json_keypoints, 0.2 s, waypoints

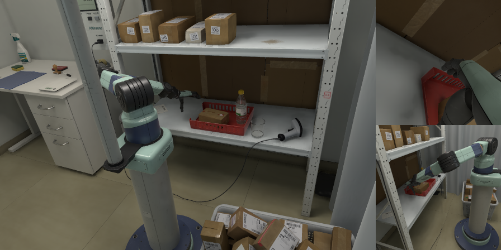R 679 101 589, 22 -24 -95, 87 -40 30, 96, tips 15 -24 117, 21 116 117, 4 118 119, -12 118 115, -28 114 95. Camera -749 -616 1396, 76 40 -52, 41 -91 -10
{"arm": {"points": [653.2, 129.5, 702.8, 629.1, 124.3, 571.8, 729.5, 77.8, 606.6], "thumb": [14.9, -23.8, 116.7], "index": [21.4, 116.5, 117.1], "middle": [3.6, 117.8, 118.6], "ring": [-12.4, 118.0, 115.1], "little": [-27.8, 114.3, 94.9]}}

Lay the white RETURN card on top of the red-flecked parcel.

{"arm": {"points": [657.4, 174.4, 696.5, 645.2, 188.0, 564.5, 739.8, 131.7, 600.9], "index": [21.5, 116.4, 117.2], "middle": [3.7, 118.2, 118.6], "ring": [-12.9, 117.5, 115.5], "little": [-27.7, 114.5, 94.9]}}
